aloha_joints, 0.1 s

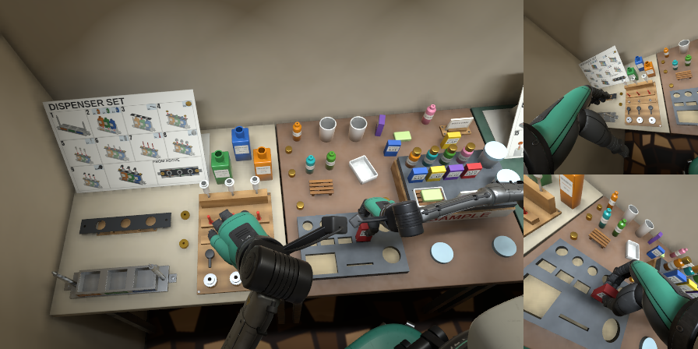R joints 65 45 -74 125 42 -97 101, 424 -101 87, -12 17 -98, 88 -45 -18, 14, tips 15 33 123, 24 62 125, 6 62 125, -10 43 56, -22 41 51. L joints 100 59 -48 117 81 -109 50, 427 222 426, 0 1 -100, -100 0 0, 96, tips 15 12 123, 21 -106 124, 4 -106 125, -13 -107 122, -28 -104 102. Torso joints 269. Base. Camera 216 294 1056, 45 -23 -87, -53 -84 -6
[1.747, 1.023, -0.837, 2.040, 1.407, -1.904, 0.879, 1.00, 0.015, 0.012, 0.123, 0.021, -0.106, 0.124, 0.004, -0.106, 0.125, -0.013, -0.107, 0.122, -0.028, -0.104, 0.102, 1.139, 0.791, -1.284, 2.175, 0.734, -1.696, 1.761, 0.14, 0.015, 0.033, 0.123, 0.024, 0.062, 0.125, 0.006, 0.062, 0.125, -0.010, 0.043, 0.056, -0.022, 0.041, 0.051, 0.269, 0.000, 0.000, 0.000]

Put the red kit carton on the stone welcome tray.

[1.747, 1.023, -0.837, 2.040, 1.407, -1.904, 0.879, 1.00, 0.015, 0.012, 0.123, 0.021, -0.106, 0.124, 0.004, -0.106, 0.125, -0.013, -0.107, 0.122, -0.028, -0.104, 0.102, 1.130, 0.789, -1.291, 2.170, 0.721, -1.687, 1.763, 0.00, 0.016, 0.042, 0.120, 0.023, 0.058, 0.123, 0.006, 0.056, 0.123, -0.010, 0.044, 0.055, -0.021, 0.041, 0.051, 0.269, 0.000, 0.000, 0.000]
